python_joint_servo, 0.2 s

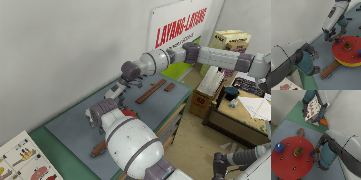R joints 111 13 -89 71 83 -51 4, 850 186 953, -1 1 -100, 57 82 0, 9, tips 23 37 133, 27 76 134, 8 56 87. L joints 107 61 -78 88 85 -57 0, 833 373 1002, -1 0 -100, -89 45 1, 34, tips 21 -31 153, 34 -85 154, 9 -86 154. Torso joints 442. Base. Camera 499 808 1677, 27 -73 -63, -92 -39 7
right.servo_j([1.933, 0.221, -1.548, 1.244, 1.441, -0.889, 0.069])
right.gripper.move(0.009)
right.move_thumb(0.023, 0.037, 0.133)
right.move_index(0.027, 0.076, 0.134)
right.move_middle(0.008, 0.056, 0.087)
left.servo_j([1.866, 1.061, -1.363, 1.542, 1.487, -0.991, 0.004])
left.gripper.move(0.034)
left.move_thumb(0.021, -0.031, 0.153)
left.move_index(0.034, -0.085, 0.154)
left.move_middle(0.009, -0.086, 0.154)
torso.move(0.442)
base.move(0.000, 0.000, 0.000)

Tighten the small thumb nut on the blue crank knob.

right.servo_j([1.933, 0.220, -1.550, 1.245, 1.439, -0.889, 0.072])
right.gripper.move(0.013)
right.move_thumb(0.025, 0.034, 0.132)
right.move_index(0.027, 0.081, 0.134)
